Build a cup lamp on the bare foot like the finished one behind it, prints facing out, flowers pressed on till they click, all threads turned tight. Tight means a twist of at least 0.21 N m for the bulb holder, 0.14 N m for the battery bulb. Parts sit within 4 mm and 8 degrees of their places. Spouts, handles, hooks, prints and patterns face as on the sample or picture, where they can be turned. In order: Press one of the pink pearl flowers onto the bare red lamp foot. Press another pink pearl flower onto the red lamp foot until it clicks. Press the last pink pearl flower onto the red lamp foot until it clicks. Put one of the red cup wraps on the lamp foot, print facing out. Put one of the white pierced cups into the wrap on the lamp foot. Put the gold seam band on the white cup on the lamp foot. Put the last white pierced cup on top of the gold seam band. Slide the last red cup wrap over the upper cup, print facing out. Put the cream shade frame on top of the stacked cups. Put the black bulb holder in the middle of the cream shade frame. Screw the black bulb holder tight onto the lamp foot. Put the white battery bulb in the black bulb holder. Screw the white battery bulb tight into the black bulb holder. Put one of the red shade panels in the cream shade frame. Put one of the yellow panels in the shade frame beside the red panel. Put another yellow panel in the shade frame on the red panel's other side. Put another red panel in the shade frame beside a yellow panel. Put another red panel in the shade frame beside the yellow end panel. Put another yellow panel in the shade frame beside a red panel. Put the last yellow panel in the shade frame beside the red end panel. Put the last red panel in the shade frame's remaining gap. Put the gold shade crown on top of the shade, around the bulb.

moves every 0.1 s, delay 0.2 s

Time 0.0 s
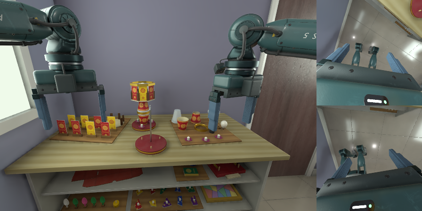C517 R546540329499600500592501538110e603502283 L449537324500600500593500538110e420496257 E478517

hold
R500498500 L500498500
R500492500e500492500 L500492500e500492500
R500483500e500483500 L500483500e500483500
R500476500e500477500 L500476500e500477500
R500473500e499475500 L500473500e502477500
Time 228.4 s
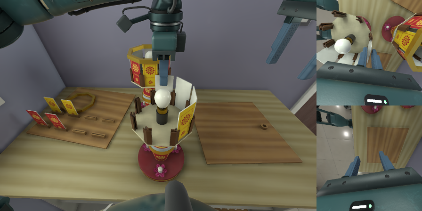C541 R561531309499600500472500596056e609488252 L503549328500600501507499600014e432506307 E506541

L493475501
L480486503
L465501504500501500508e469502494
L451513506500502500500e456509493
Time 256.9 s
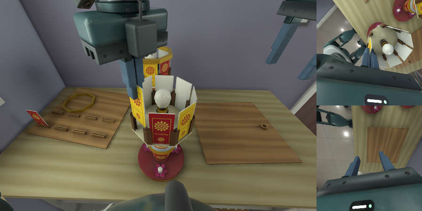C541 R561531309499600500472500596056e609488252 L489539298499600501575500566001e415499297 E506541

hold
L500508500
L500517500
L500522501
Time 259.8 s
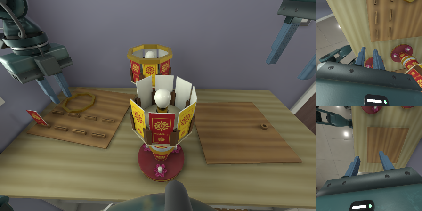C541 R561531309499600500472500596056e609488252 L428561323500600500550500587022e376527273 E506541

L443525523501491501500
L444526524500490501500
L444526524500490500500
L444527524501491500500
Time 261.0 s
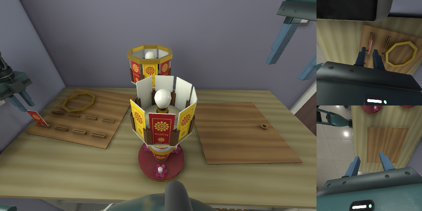C541 R561530309499600500472500596056e609488252 L371589345500600500522500598022e373535270 E506541

hold
hold
hold
L500506500500499500500
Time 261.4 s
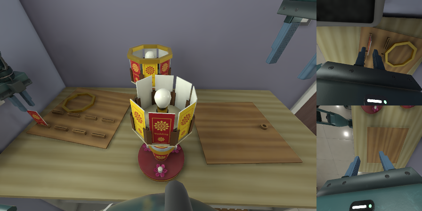C541 R561530309499600500472500596056e609488252 L372589345500600500522500598022e373535270 E506541

L499512501500498500500
L499518501500498500500
L500520500
L501518500
L500514500
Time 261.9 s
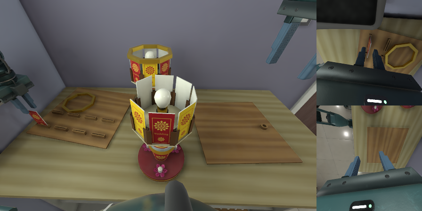C541 R561530309499600500472500596056e609488252 L371595346500600500520500598022e373537270 E506541

L500508500
hold
L500500500
L500500500500500500478
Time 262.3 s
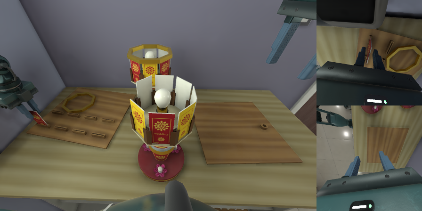C541 R561530309499600500472500596056e609488252 L372600346500600500520500598022e373537270 E506541

hold
hold
hold
hold
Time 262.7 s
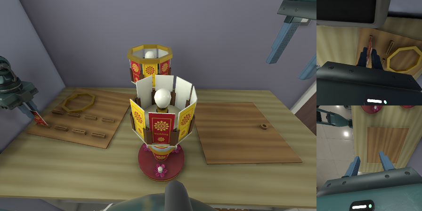C541 R561530309499600500472500596056e609488252 L372600345500600500520500598002e373537270 E506541

hold
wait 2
L500492501
L500484501
L500478500
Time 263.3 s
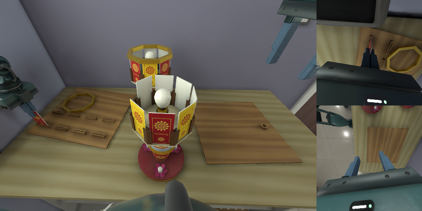C541 R561530309499600500472500596056e609488252 L372600345500600500520500598001e373537270 E506541

L501477499
L507476497500502500500
L516475495500505500500
L531471491500512500500
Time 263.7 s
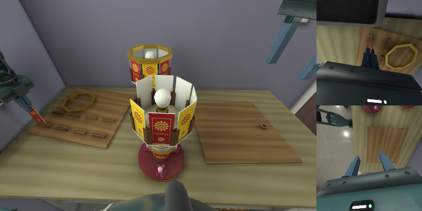C541 R561530309499600500472500596056e609488252 L372591345500600500520500598001e373536270 E506541

L543469487500517500500
L552469484500520500500
L556469483499522500500
L556470483499522500500e503489504
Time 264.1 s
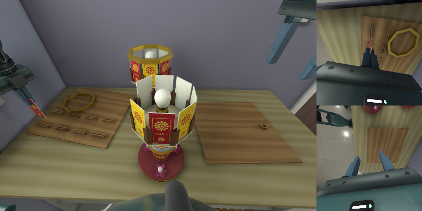C541 R561530309499600500472500596056e609488252 L386578341499600501538499593001e372534267 E506541

L557471483499522499500
L558471482499522499500
L559472482499522499500
L560472482500523499500
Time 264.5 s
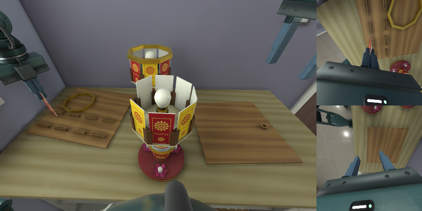C541 R561530309499600500472500596056e609488252 L409566334499600501565500576001e374529271 E506541

L559473482500523499500e517480522
L559473482499522500500e521477524
L559474482499522500500e526476526
L560474482499522499500e530476527
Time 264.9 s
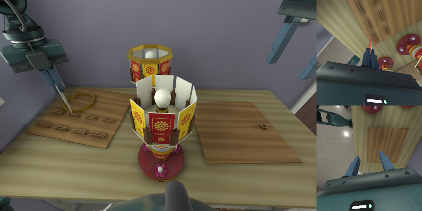C541 R561531309499600500472500596056e609488252 L433555326499600501586500551001e381522280 E506541

L559475482500522499500e533476526
L560476482500522499500e538475525
L559477483500522499500e541472520
L555480484500520499500e541470514
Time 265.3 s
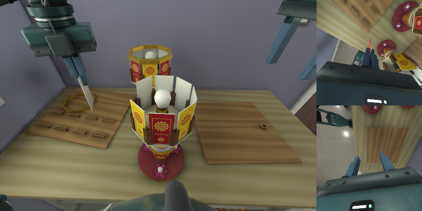C541 R561531309499600500472500596056e609488252 L458544319499600501598500521001e395511291 E506541

L549484485500516500500e538475511
L536492489500509500500e529485508
L523498493
L511501497
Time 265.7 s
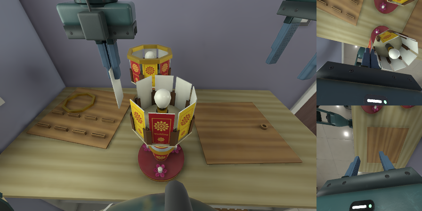C541 R561531309499600500472500596056e609488252 L480536312499600501600501495001e411501296 E506541

hold
L500500500
hold
L500500500
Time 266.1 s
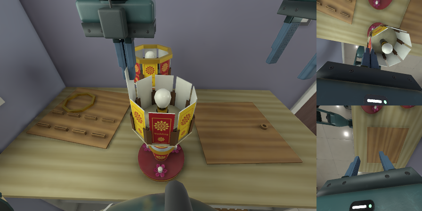C541 R561530309499600500472500596056e609488252 L484536311500600501600500494001e413500297 E506541

L500502500500501500500
L500504500
L500505500
L500505500
L500505500
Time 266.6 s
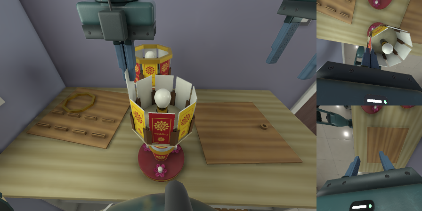C541 R561530309499600500472500596056e609488252 L484537311500600501600500493001e413501297 E506541

L500505500
hold
hold
L500500500
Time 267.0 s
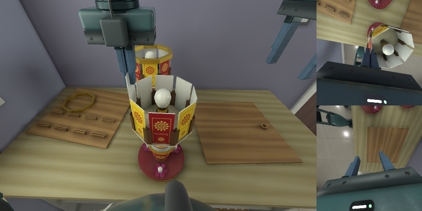C541 R561530309499600500472500596056e609488252 L484539311500600501600500493001e412502298 E506541

hold
L500502500
L500508500
L500516500
L500521500
L500522500
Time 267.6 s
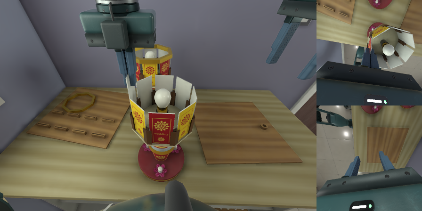C541 R561530309499600500472500596056e609488252 L484541311500600501600500494001e412503298 E506541

L500518500
L500513500500500500513
L500507500
Le499498499
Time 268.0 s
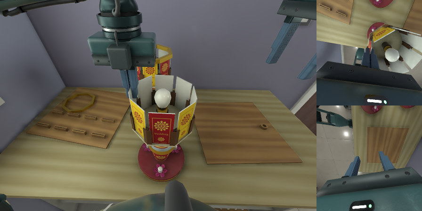C541 R561530309499600500472500596056e609488252 L484550311500600501600500493004e411506300 E506541

hold
hold
hold
L500491500
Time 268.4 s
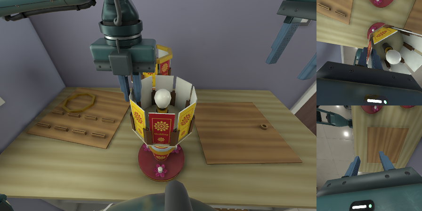C541 R561531309499600500472500596056e609488252 L484551311500600501600500493014e411506299 E506541

L500482500
L499475501
L495473503500499500500
L485483509499494500500
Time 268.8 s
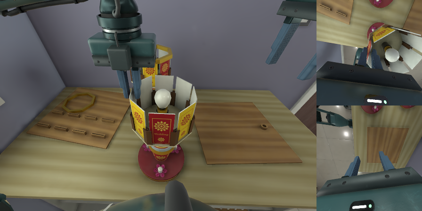C541 R561531309499600500472500596056e609488252 L484546311500600501600500493014e411504299 E506541

L473498517499488500522e481504491
L462511526500481500500e472511489
L455518531501477500500e469516488
L451523533500474500500e469519488
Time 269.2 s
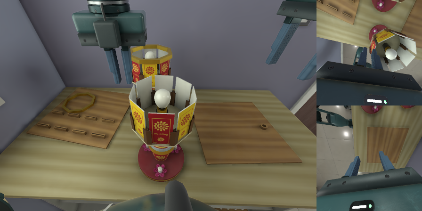C541 R561531309499600500472500596056e609488252 L477541316500600500600500505023e405505295 E506541

L451527532500473500500e472520488
L451529532500472501500e475520488
L452531531500472501500e479519489
L454533531500473501500
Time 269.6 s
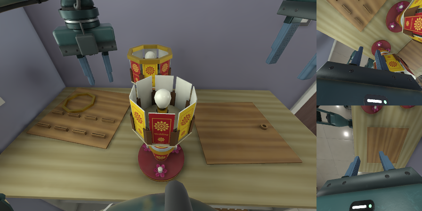C541 R561531309499600500472500596056e609488252 L457551329500600501591500542036e393513290 E506541

L455534530500473500500
L455536529500473500500
L456537529501473500500
L458538529501473501500
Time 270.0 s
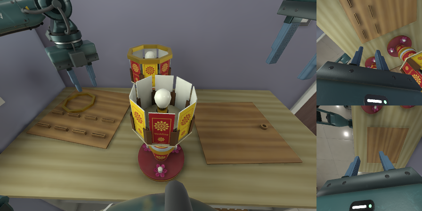C541 R561531309499600500472500596056e609488252 L437565342500600500567500574036e387521287 E506541

L459540528500473501500
L460541527500474500500e501511504
L461541526501474500500
L461542526501473501500
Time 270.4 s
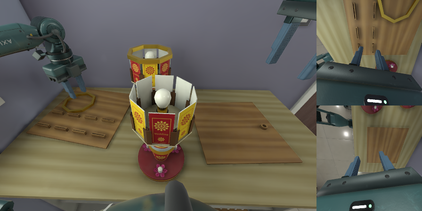C541 R561531309499600500472500596056e609488252 L420581354500600499534501594036e385528287 E506541

L463544526501474501500
L468541523501477500500
L474537519501481500500
L483527513500489500500
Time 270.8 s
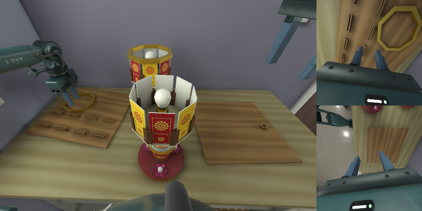C541 R561530309499600500472500596056e609488252 L403599364500600500496500600036e389534292 E506541

L491518509
L496509505501500500500
hold
hold
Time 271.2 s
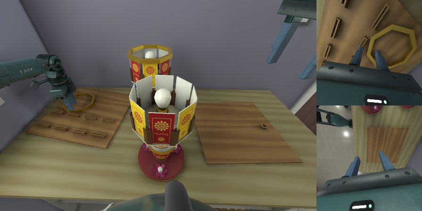C541 R561530309499600500472500596056e609488252 L396610369500600499482501598036e393539296 E506541

hold
hold
hold
L503503501500500500483
L506506502
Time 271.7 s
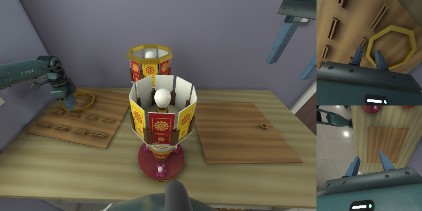C541 R561530309499600500472500596056e609488252 L396610369500600500482500598036e392539296 E506541

L507509502
L505510501
L503513500
L501514500
